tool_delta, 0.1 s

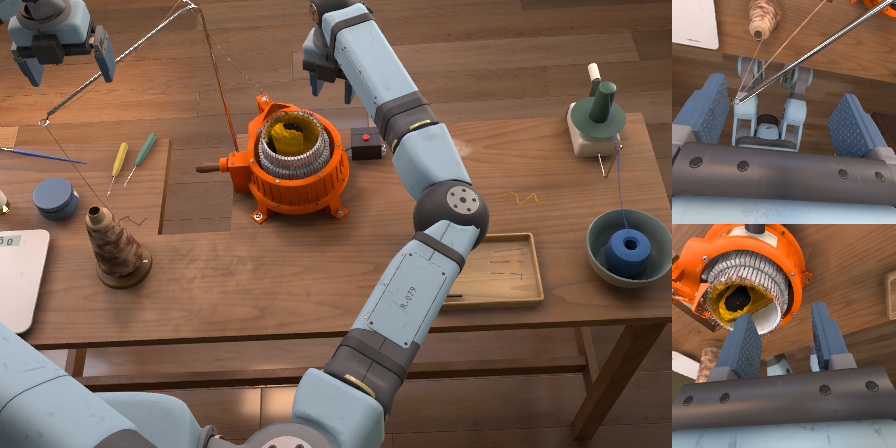R -65 1015 945, -6 100 -6, 94 4 -33, 48. L -424 794 796, 0 100 0, 100 0 2, 94. Camera 2021, -5 84 55, 100 6 0

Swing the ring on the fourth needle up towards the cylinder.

R495491522503495501500 L500500500
